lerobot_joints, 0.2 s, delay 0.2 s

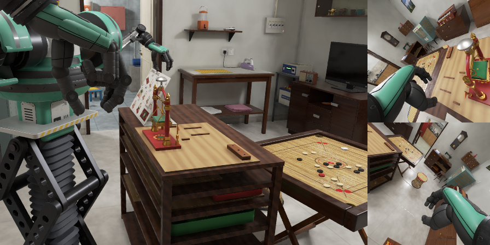R joints 56 64 -14 82 94 -99 -37, 468 -413 449, 5 5 -100, 65 76 7, 24, tips 15 27 124, 23 66 125, 6 66 125, -10 40 66, -22 40 59. L joints -55 48 109 59 92 -100 -76, 2 767 330, 18 8 -98, -98 4 -18, 45, tips 15 -17 124, 23 -77 126, 6 -76 126, -10 -40 66, -21 -39 60. Torso joints 395. Base. Camera 762 -794 563, -36 89 -29, 92 39 3
{"right_j1.pos": 56.0, "right_j2.pos": 63.5, "right_j3.pos": -13.6, "right_j4.pos": 82.3, "right_j5.pos": 94.3, "right_j6.pos": -99.1, "right_j7.pos": -37.4, "right_grip.pos": 25, "right_thumb_x.pos": 15.2, "right_thumb_y.pos": 27.4, "right_thumb_z.pos": 124.4, "right_index_x.pos": 23.4, "right_index_y.pos": 66.0, "right_index_z.pos": 125.0, "right_middle_x.pos": 5.9, "right_middle_y.pos": 66.2, "right_middle_z.pos": 124.9, "right_ring_x.pos": -9.9, "right_ring_y.pos": 39.8, "right_ring_z.pos": 65.9, "right_little_x.pos": -21.6, "right_little_y.pos": 39.6, "right_little_z.pos": 59.0, "left_j1.pos": -54.9, "left_j2.pos": 48.4, "left_j3.pos": 109.0, "left_j4.pos": 58.8, "left_j5.pos": 91.9, "left_j6.pos": -100.0, "left_j7.pos": -76.0, "left_grip.pos": 47, "left_thumb_x.pos": 14.9, "left_thumb_y.pos": -16.6, "left_thumb_z.pos": 124.2, "left_index_x.pos": 23.4, "left_index_y.pos": -76.7, "left_index_z.pos": 125.8, "left_middle_x.pos": 6.2, "left_middle_y.pos": -76.4, "left_middle_z.pos": 125.6, "left_ring_x.pos": -9.8, "left_ring_y.pos": -40.0, "left_ring_z.pos": 66.3, "left_little_x.pos": -21.0, "left_little_y.pos": -38.7, "left_little_z.pos": 60.0, "t1.pos": 395.0, "forward.pos": 0.0, "left.pos": 0.0, "turn_left.pos": 0.0}

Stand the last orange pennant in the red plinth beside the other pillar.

{"right_j1.pos": 55.8, "right_j2.pos": 63.6, "right_j3.pos": -13.5, "right_j4.pos": 82.4, "right_j5.pos": 94.4, "right_j6.pos": -99.0, "right_j7.pos": -37.4, "right_grip.pos": 25, "right_thumb_x.pos": 15.3, "right_thumb_y.pos": 27.3, "right_thumb_z.pos": 124.4, "right_index_x.pos": 23.4, "right_index_y.pos": 66.0, "right_index_z.pos": 125.0, "right_middle_x.pos": 5.8, "right_middle_y.pos": 66.3, "right_middle_z.pos": 124.9, "right_ring_x.pos": -9.9, "right_ring_y.pos": 39.8, "right_ring_z.pos": 65.9, "right_little_x.pos": -21.4, "right_little_y.pos": 39.6, "right_little_z.pos": 58.7, "left_j1.pos": -53.9, "left_j2.pos": 48.7, "left_j3.pos": 109.7, "left_j4.pos": 59.2, "left_j5.pos": 90.4, "left_j6.pos": -100.6, "left_j7.pos": -75.7, "left_grip.pos": 47, "left_thumb_x.pos": 15.0, "left_thumb_y.pos": -16.5, "left_thumb_z.pos": 124.2, "left_index_x.pos": 23.3, "left_index_y.pos": -76.9, "left_index_z.pos": 125.8, "left_middle_x.pos": 6.1, "left_middle_y.pos": -76.5, "left_middle_z.pos": 125.6, "left_ring_x.pos": -9.9, "left_ring_y.pos": -40.0, "left_ring_z.pos": 65.9, "left_little_x.pos": -20.8, "left_little_y.pos": -38.7, "left_little_z.pos": 60.1, "t1.pos": 396.0, "forward.pos": 0.1, "left.pos": -0.2, "turn_left.pos": 0.0}
